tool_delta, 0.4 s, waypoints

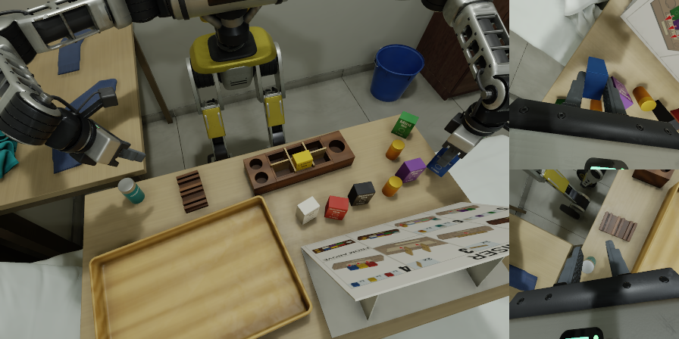R -286 493 348, 25 91 35, 81 0 -59, 37. L 438 608 386, 0 100 0, -76 0 -65, 28. Base. Camera 1471, -4 86 51, 100 5 0

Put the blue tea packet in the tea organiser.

R500500500 L463544431500500475472 B500500500
